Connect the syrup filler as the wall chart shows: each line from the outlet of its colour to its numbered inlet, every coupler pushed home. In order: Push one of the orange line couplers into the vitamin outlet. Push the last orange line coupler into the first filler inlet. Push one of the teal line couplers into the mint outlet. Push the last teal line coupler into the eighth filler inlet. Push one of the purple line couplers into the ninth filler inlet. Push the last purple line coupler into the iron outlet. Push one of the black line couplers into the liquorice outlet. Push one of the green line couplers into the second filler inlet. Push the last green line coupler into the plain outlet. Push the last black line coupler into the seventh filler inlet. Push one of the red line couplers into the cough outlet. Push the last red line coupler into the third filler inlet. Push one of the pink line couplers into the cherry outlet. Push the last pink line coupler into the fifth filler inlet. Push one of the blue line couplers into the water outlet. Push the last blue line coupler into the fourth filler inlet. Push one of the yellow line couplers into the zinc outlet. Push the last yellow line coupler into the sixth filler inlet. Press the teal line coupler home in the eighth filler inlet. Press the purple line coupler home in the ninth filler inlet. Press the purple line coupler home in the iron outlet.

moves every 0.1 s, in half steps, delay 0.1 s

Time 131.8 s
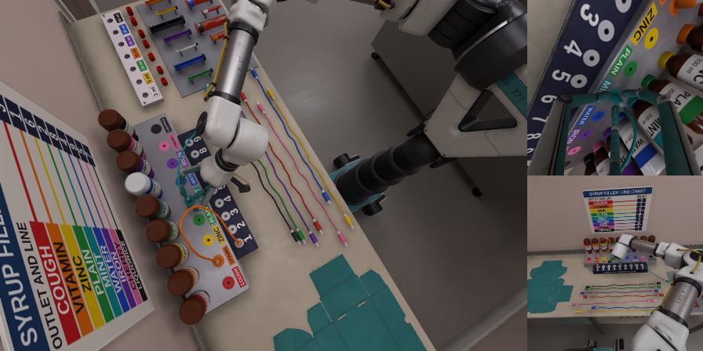C574 R459677282446579471433439458026t500483698i518511700m482510700e516589385

R536470517
R553450526t500493501i501500500m498501500
R572432536500502500500t500495500i503502500m496502500
R581422545499506498500t500498499
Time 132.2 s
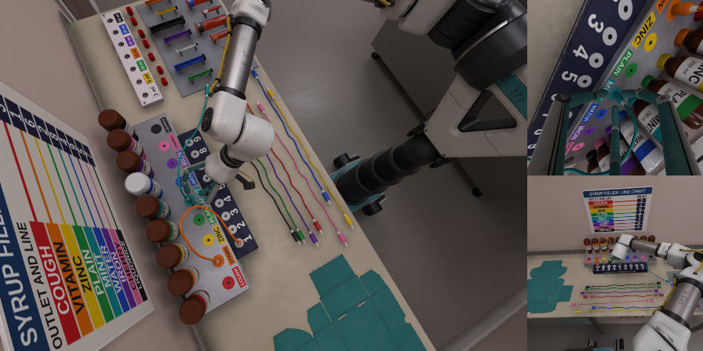C574 R463674284446579471433439458030t500477700i518511700m482511700e517588388

R579422558498516492500t500501499i502501500
R567428566495528487500
R546444573491546480500
R522462579489564476500
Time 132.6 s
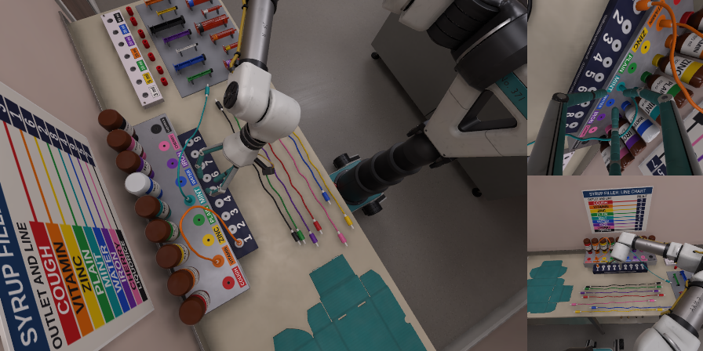C574 R475662292446580473429440464036t500475699i521512700m479513700e520583398

R498480585488582473500e509488518
R482492589487598471500e504494507
R474500598486612474500e500500500
R467502604486624478500e499502498
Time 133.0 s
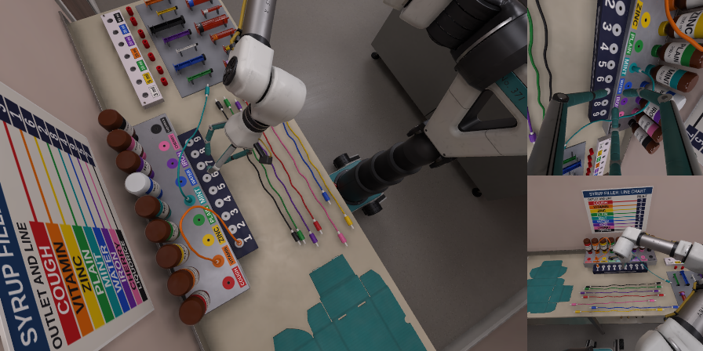C574 R476658306450586488414450499036t500476699i521512700m479513700e522581402

R464502610488634486500
R461504614490642494500
R460504615495646503500
R460506615499648510500
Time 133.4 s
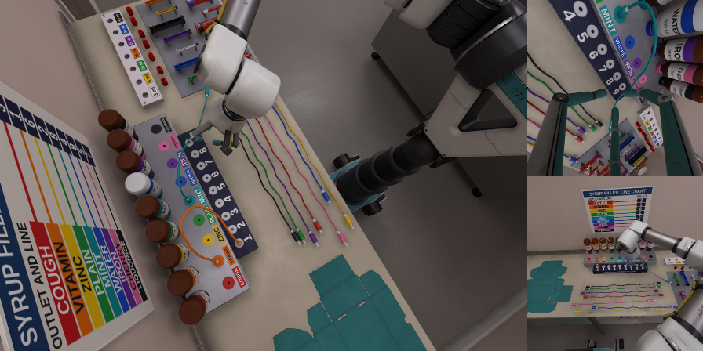C574 R470659327462591516436461566036t500476699i521512700m479513700e521582400

R461506609504646520500
R462508607509642529500
R466516600515636535500e482512453
R468524592517626541500
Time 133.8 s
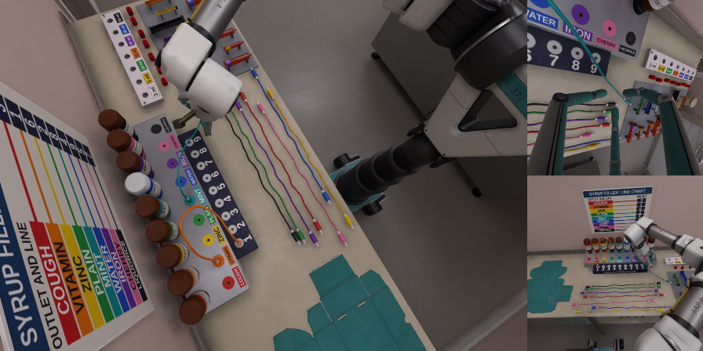C574 R465661344475588539495458591036t500476699i521512700m479513700e519584396

R471540581521614543500
R475552568524602544500
R482564551525586541500
R487566534523570538500
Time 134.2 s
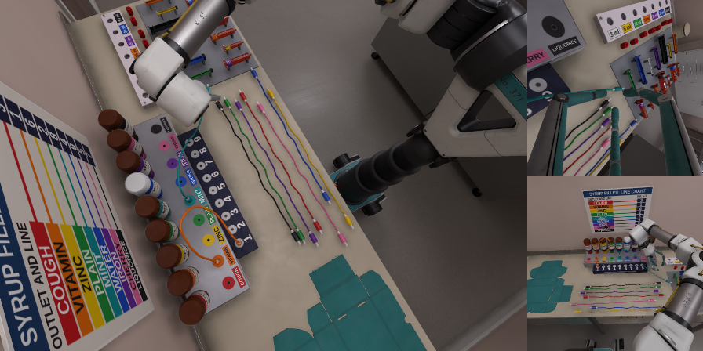C574 R460667360492578561563457564036t500476699i521512700m479513700e516589385

R494556519518552529500
R500544509512536523500
R501526502508520514500
hold
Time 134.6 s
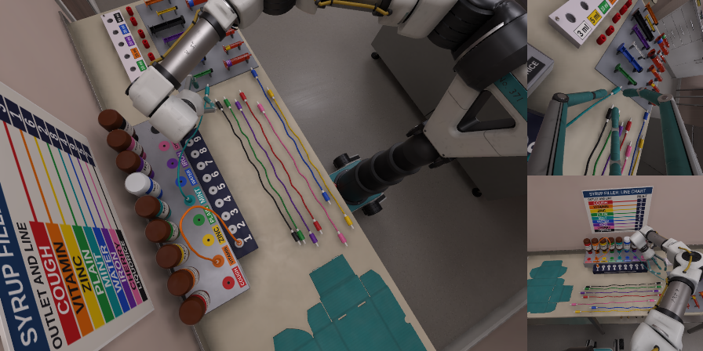C574 R459675364499571570585463539036t500476699i521512700m479513700e514595378

hold
hold
hold
R508500514499502498500t500502500i499499500m502499500
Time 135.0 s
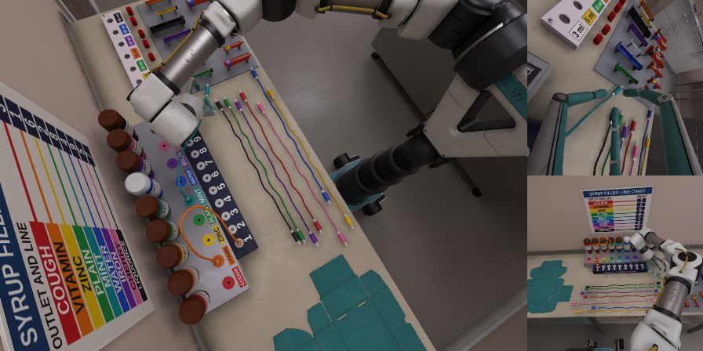C574 R459677364499571571586465536036t500476699i521512700m479513700e514595378

R511504533t500504499i494497498m506497498
R515514558500504496500t500501500i499499500m502499500
R518528575501506493500
R518542576502506492500
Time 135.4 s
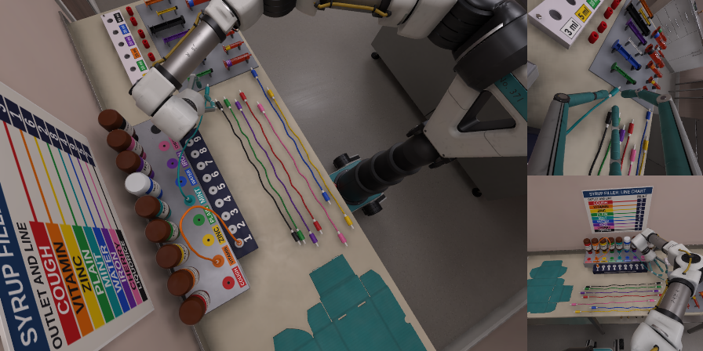C574 R460678369501571571586463535030t500478699i518510699m482511699e515595381

R516554564
R514558543
R509558520499502498500
R507548508
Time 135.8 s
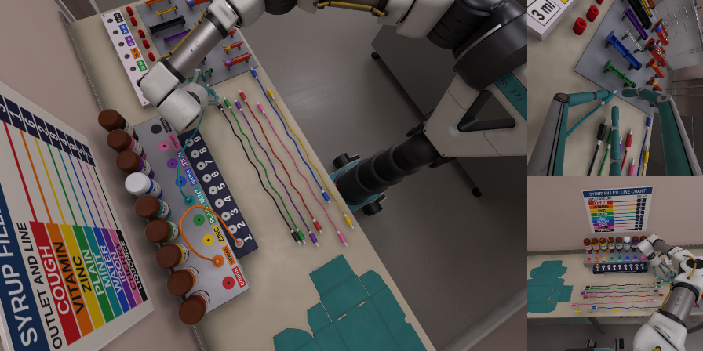C574 R462686379505570571586460533032t500477699i519511700m481511699e516599386

R503536501
R502520499500500500500
hold
Rt500502501i495498500m503496500
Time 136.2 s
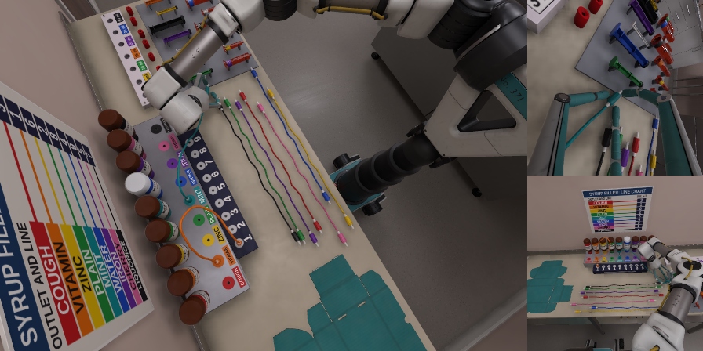C574 R462691380506570571586461532029t500481698i519511700m482512699e516602385

Rm503496500
R507508501t500501501i495498500m503496500
Rt500501502i496497500m503497500
Ri496497500m503497500
